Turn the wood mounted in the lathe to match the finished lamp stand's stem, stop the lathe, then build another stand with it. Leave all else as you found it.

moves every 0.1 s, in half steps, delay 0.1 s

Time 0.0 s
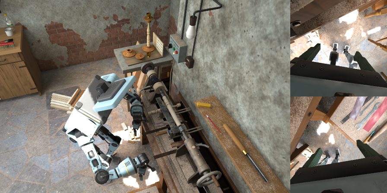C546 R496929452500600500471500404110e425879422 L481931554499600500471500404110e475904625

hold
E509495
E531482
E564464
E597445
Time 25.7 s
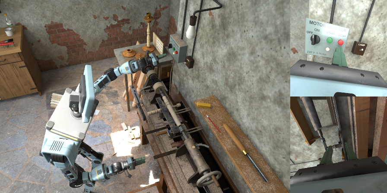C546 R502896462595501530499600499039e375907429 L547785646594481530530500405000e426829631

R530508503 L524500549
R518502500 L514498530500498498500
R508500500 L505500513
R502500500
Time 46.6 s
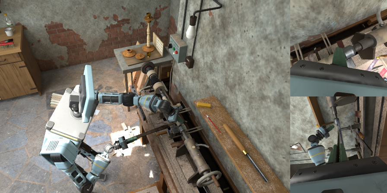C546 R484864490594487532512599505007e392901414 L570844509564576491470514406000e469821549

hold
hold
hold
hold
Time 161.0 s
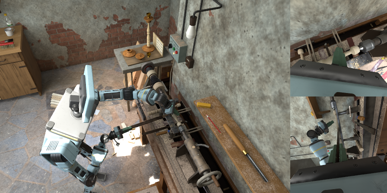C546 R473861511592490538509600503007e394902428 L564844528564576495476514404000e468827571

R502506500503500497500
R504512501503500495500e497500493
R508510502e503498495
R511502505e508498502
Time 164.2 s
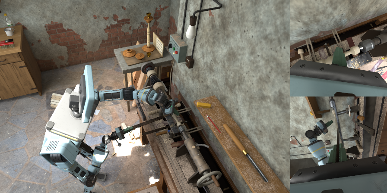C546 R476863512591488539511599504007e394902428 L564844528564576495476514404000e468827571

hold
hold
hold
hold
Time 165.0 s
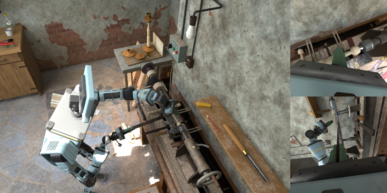C546 R476863512591488539511599505007e394902428 L564844528564576495476514404000e468827571

hold
hold
hold
R503500503
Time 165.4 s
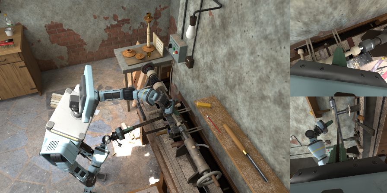C546 R476864512591488539511599505007e394902428 L564844528564576495476514404000e468827571

hold
hold
hold
R504502501
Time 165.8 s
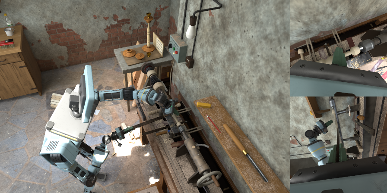C546 R476864513591488539511599504007e394902428 L564844528564576495476514404000e468827571

hold
hold
hold
hold
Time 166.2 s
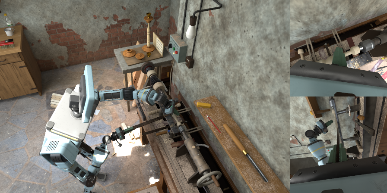C546 R476864512591488539511599505007e395902428 L564844528564576495476514404000e468827571

R502502500498500500500
hold
R502500502
hold
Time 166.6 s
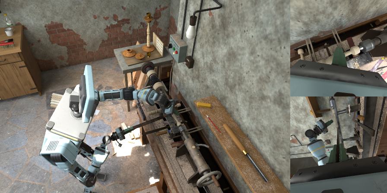C546 R476864512591487540512599504007e394902428 L564844528564576495476514404000e468827571

hold
R504502501
R504502501
hold
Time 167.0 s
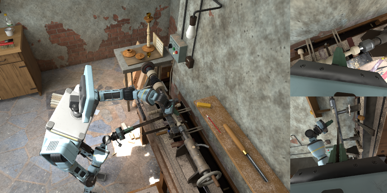C546 R476864513591487539512599504007e394902428 L564844528564576495476514404000e468827571

hold
R504502501500500500500
hold
hold
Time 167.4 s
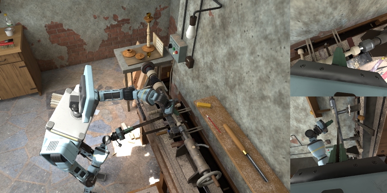C546 R476864513591487539512599504007e394903428 L564844528564576495476514404000e468827571

hold
hold
hold
R502498500
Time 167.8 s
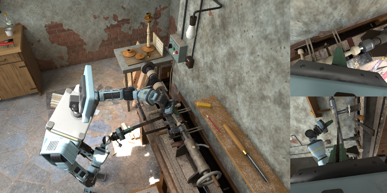C546 R476864513591487540512599505007e394903428 L564844528564576495476514404000e468827571

hold
hold
R502500500
hold
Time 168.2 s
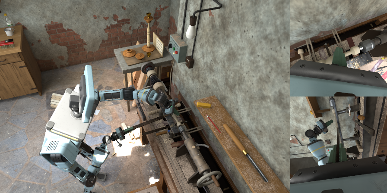C546 R476864512591487539512599505007e394903428 L564844528564576495476514404000e468827571

hold
hold
hold
hold
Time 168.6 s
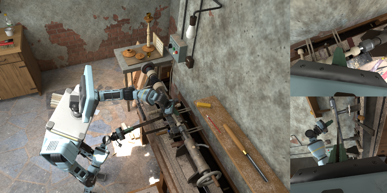C546 R476864513591487539512599504007e394903428 L564844528564576495476514404000e468827571

hold
hold
R502500500
hold
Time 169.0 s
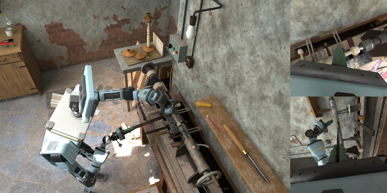C546 R476864513591487539512599504007e394903428 L564844528564576495476514404000e468827571

hold
R492488498499500506500
R481474494496500509500
R481478496496498507500
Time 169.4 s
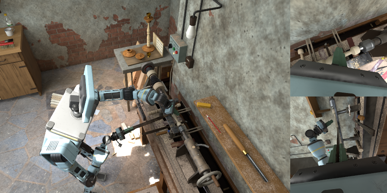C546 R475862512591490540509600504007e395902428 L564844528564576495476514404000e468827571

R490490498
R498498500500500500500
hold
hold
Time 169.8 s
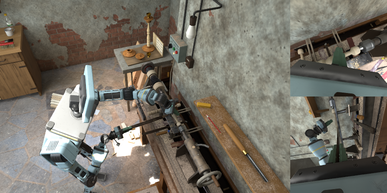C546 R473861512591493540507600502007e396902427 L564844528564576495476514404000e468827571

R500498500
hold
hold
R496498507503500497500 L499500504
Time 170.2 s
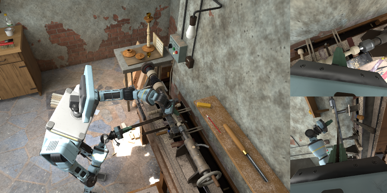C546 R473861512591493540507600502007e396902427 L564844528564576495476514404000e468827571

R493496515503500495500 L498500508
R488494526e498502518 L496500509500498500500
R489494530e501500523 L496500507
R495494521 L496500507
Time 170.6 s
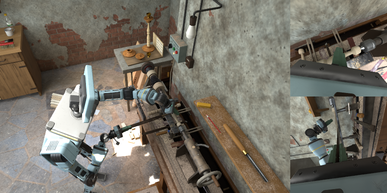C546 R472861516591492540507600503007e395902432 L564844530565576496477514404000e468828572

R500494508500498498500 L498500508
R504494501500500500500 L498500508
R506498501 L496500507
L496500509500498500500
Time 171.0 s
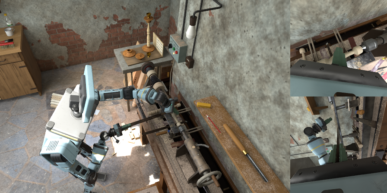C546 R472860518591493540506600503007e396902433 L563844531564576496477514404000e467828574

R502500500 L498500508
L498500508
L498500508
L498500508
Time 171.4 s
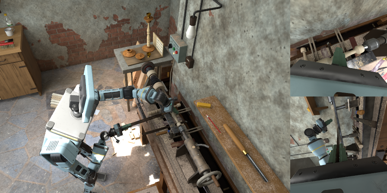C546 R472860518591493540507600503007e396902433 L563844533565576496478514404000e467829576

R504498501 L498500508
hold
hold
R504500501
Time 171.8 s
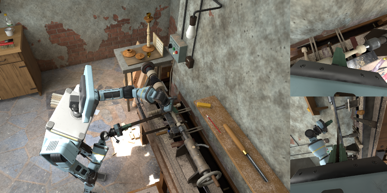C546 R472860518591493540507600503007e396902433 L562844534565576496477514404000e467829576

L500500500
hold
R504500501
hold
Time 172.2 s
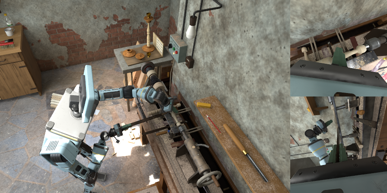C546 R472860518591493540507600503007e396902433 L562844534565576496477514404000e467829577

hold
hold
hold
hold
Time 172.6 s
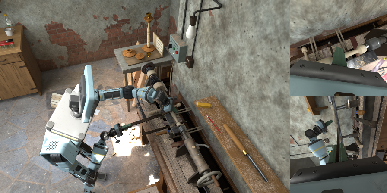C546 R472860518591493540507600503007e396902433 L562844534565576496477514404000e467829577

hold
hold
hold
R503500503
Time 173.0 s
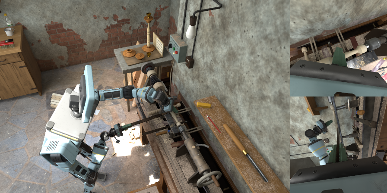C546 R472861518591493540507600503007e396902433 L562844534565576496477514404000e467829577

hold
hold
hold
R504500501500498498500
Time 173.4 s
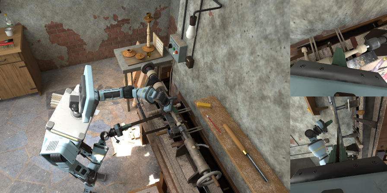C546 R472861518591492540507600503007e396902433 L562844534565576496477514404000e467829576

hold
hold
R503498503
hold
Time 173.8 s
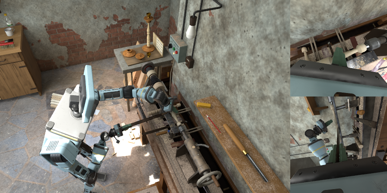C546 R472861518591492540507600503007e396902433 L562844534565576496477514404000e467829576

hold
R505500503
hold
hold
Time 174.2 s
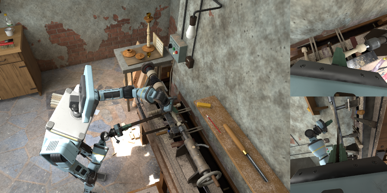C546 R472861518591492540507600503007e395902433 L562844534565576496477514404000e467829576

hold
hold
hold
L504502501
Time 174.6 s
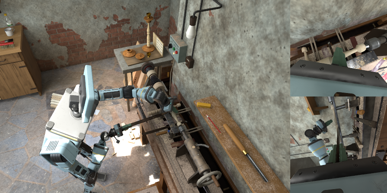C546 R472861518591492541507600503007e396902433 L562844534565576496477514404000e467829576

hold
hold
hold
hold
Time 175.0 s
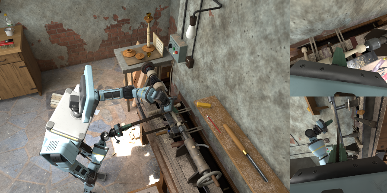C546 R472861518591492541507600503007e396902433 L562844534565576496477514404000e467829576

hold
hold
hold
R504500501500502498500
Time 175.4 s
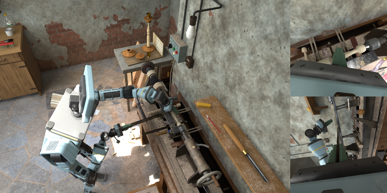C546 R472861518591492541507600503007e396902433 L562844534565576496477514404000e467829576

hold
R511498505503500497500
hold
R502498500
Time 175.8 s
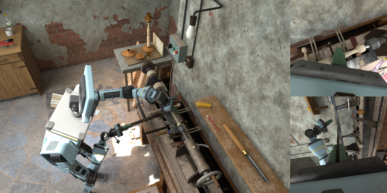C546 R472861518591492541507600504007e396902433 L562844534565576496477514404000e467829576

hold
hold
R500498500
hold
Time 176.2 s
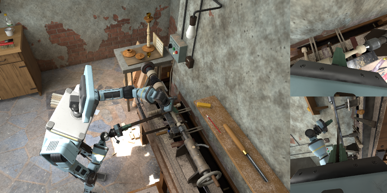C546 R472861518591491541508600504007e395902433 L562844534565576496477514404000e467829576

hold
hold
R500498500
hold
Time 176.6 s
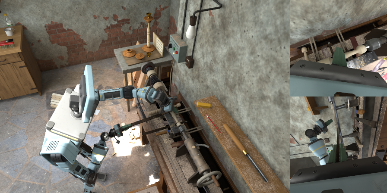C546 R472861518591492541508600504007e395902433 L563844534565576496477514404000e467829576

hold
R504498501500500498500
R506500501498500498500 L498500500
R506500501
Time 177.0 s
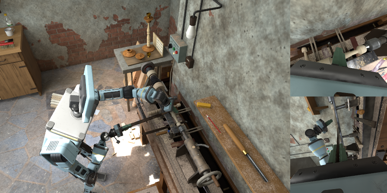C546 R472861518591491541508600503007e395902433 L562844534565576496477514404000e467829576

hold
R506504499
hold
hold
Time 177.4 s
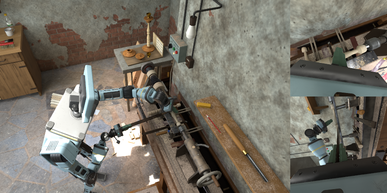C546 R472862518591491541508600503007e395902432 L562844534565576496477514404000e467829576

hold
hold
hold
hold
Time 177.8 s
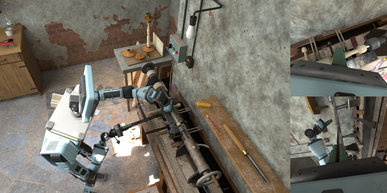C546 R473862518591491541508600503007e395902432 L562844534565576496477514404000e467829576

hold
hold
hold
R498498500498500502500
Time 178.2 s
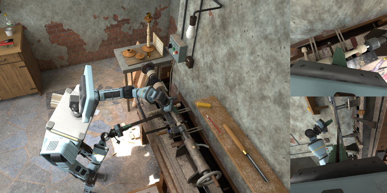C546 R473861518591491541508600503007e395902432 L562844534565576496477514404000e467829576

R493494496500502502500
R494496499
L500500500500498500500
hold
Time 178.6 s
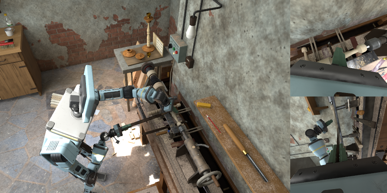C546 R472861517591492540507600503007e395902433 L562844534565576496478514404000e467829576

R498498500
hold
hold
hold
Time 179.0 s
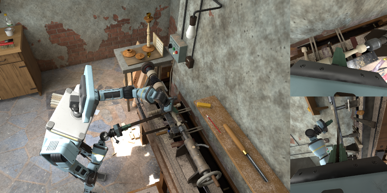C546 R471861517591492540507600503007e395902433 L562844534565576497478514403000e467829576

R498498500501500496500
R496498499501500494500
hold
R500494498
